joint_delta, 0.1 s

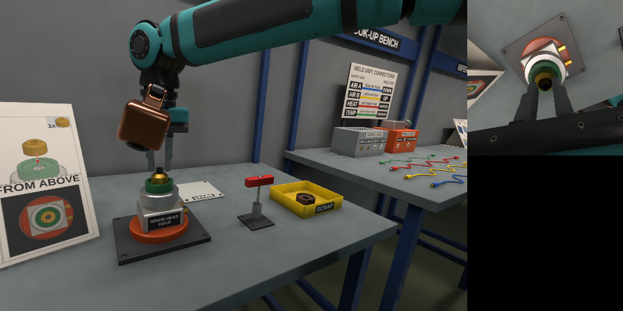R joints -46 0 100 0 80 -135, 473 432 158, 0 0 -100, 2 -100 0, 22. Camera -12 402 306, 94 -25 -24, -24 -97 7

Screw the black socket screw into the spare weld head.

R500500500500501190500
